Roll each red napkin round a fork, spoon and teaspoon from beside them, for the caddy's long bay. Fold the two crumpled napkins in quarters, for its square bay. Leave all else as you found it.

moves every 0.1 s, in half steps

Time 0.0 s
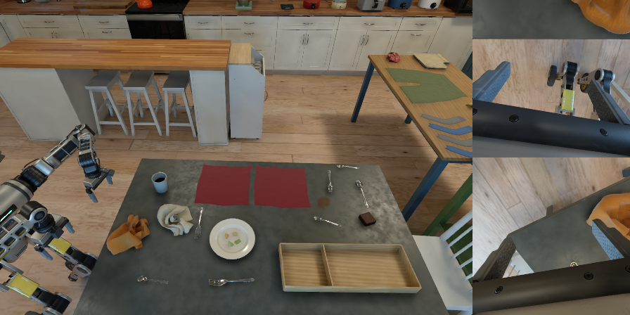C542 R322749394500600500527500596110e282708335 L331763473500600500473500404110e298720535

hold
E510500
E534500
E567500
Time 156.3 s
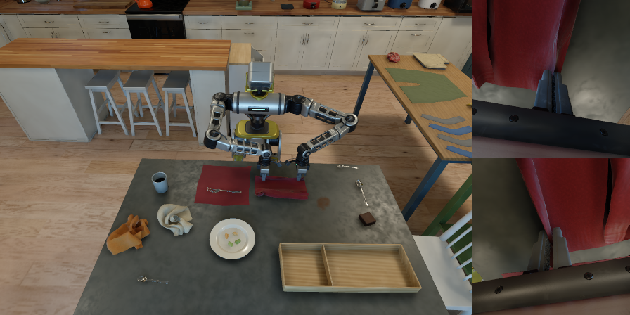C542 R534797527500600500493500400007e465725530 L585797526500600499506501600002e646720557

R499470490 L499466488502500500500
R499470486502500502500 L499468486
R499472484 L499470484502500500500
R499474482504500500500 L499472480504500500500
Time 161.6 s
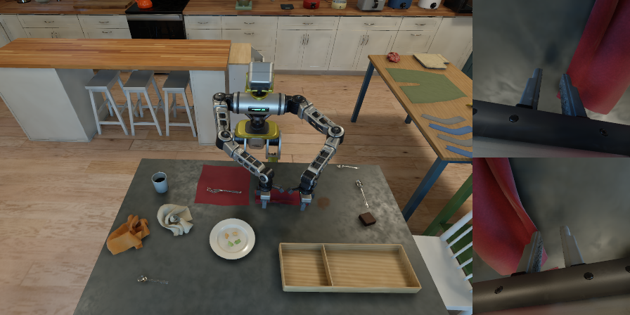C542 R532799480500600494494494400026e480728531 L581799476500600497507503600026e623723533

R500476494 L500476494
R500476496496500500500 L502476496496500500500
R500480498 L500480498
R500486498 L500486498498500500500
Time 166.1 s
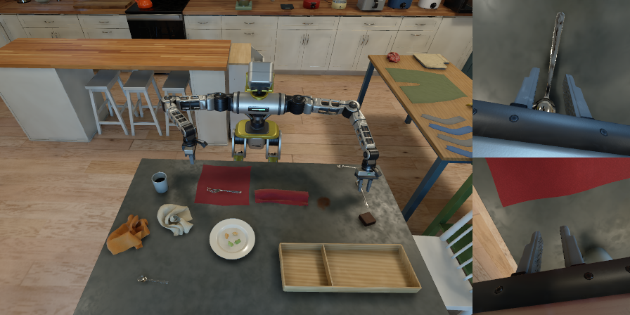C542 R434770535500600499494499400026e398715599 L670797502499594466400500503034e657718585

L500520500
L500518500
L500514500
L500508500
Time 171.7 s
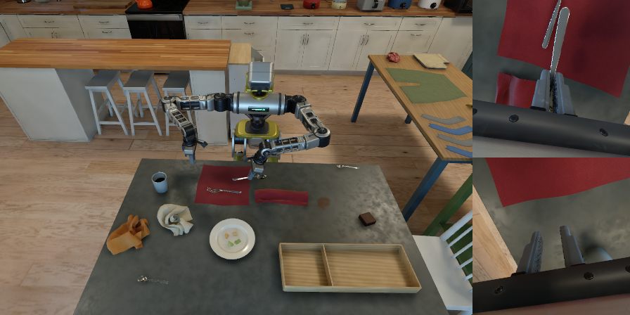C542 R434770535500600499494499400026e398716599 L510779511466594499496500600006e602718524

L400516506498520500500
L400520504500514500500e401512490
Re500494498 L402524504500508502500
L406532504
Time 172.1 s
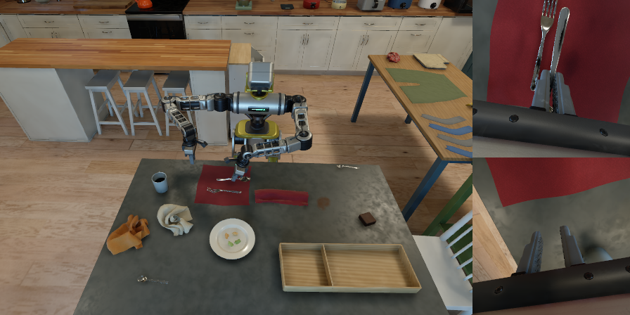C542 R433770535500600499494499400026e398716599 L488784512466594502506500600006e580721522

L414542503
R500502502502500500500 L438546500
R500500500 L466540498498500500500
L488526499
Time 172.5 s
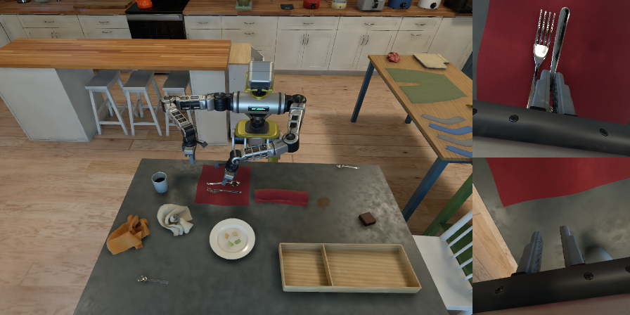C542 R433770535500600500494500400026e398715598 L476792513466594502506500600006e565727525

hold
hold
hold
hold
L504508498
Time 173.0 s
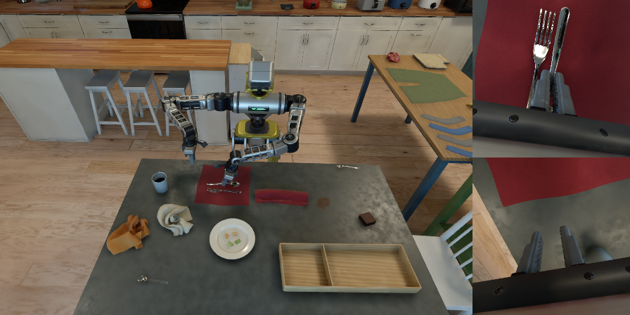C542 R434770535500600500494500400026e398715598 L476794513466594501506501600006e564728525

L506518498502500500500
L506522498
L504520500
L502516500
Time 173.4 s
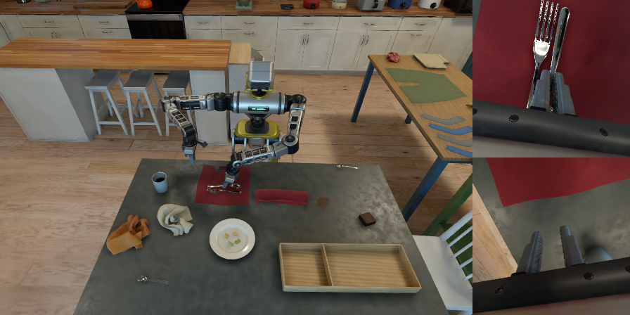C542 R434770535500600500494500400026e398715598 L477798513466594502506500600006e565731525

L502514500
L500512500
L500510500
L500506500
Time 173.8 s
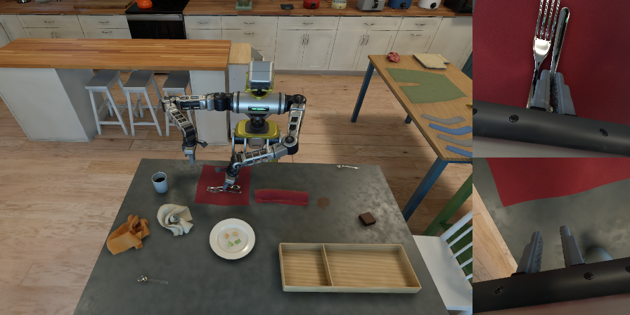C542 R434770535500600500494500400026e398715598 L477801513466594502506500600006e565732526

hold
hold
L500498500500500500508
hold
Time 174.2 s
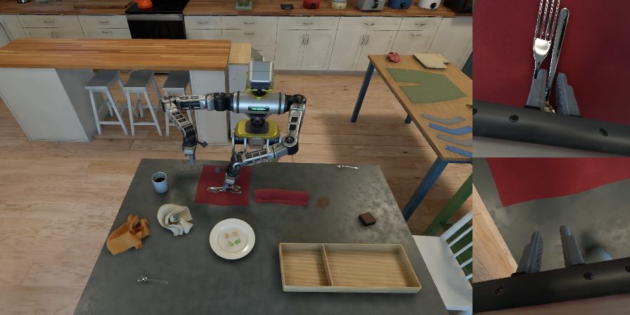C542 R434770535500600500494500400026e398715598 L477801513466594502506500600015e565732526

L500500500
hold
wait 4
L506478502
L516456503
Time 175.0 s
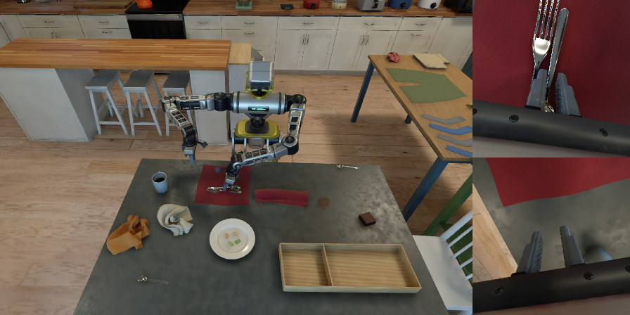C542 R434770535500600500494500400026e398715598 L478799513466594502506500600014e565731525

L541442508
L563438514e571454482
L581444517
L591456520
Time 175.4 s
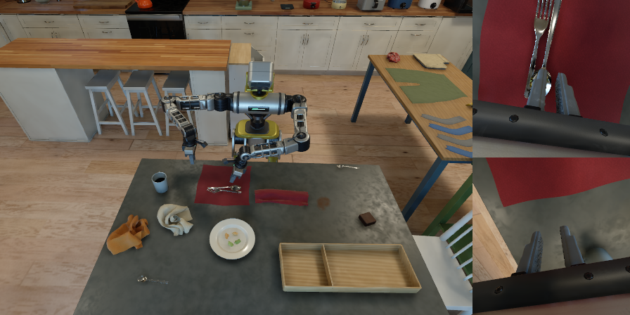C542 R434770535500600500494500400026e398715598 L490786515466594502506500600014e580723522

L596466522
L598472522
L600478522e601482520
L600482522e596480526
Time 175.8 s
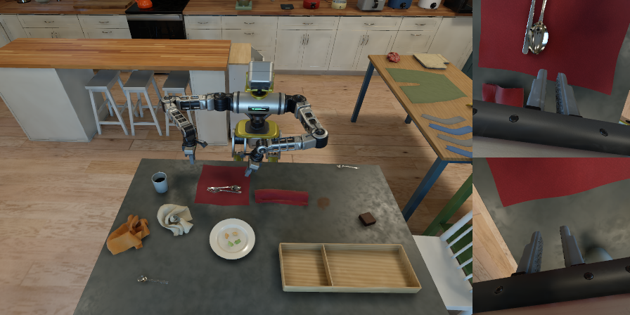C542 R434770535500600500494500400026e398715598 L512779520466594502506500600014e602718524

L602486522e600486536
L602488524e597492544
L602488522e595488552
L602492522
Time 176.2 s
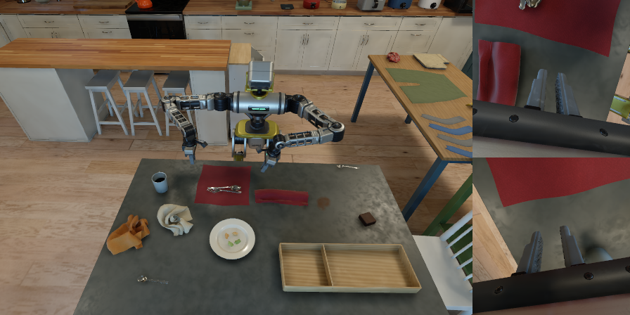C542 R434770535500600500494500400026e398715598 L534776524466594502506500600014e624716533

L602494524
L602494524
L602496522
L602498522
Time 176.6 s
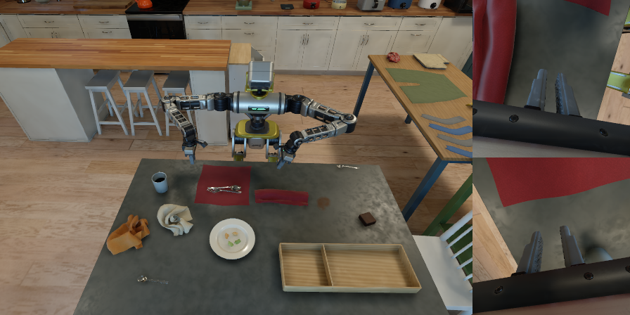C542 R434770535500600500494500400026e398715598 L554775529466594502506500600014e643715552

L602500522
L600500522
L600500522
L602502522
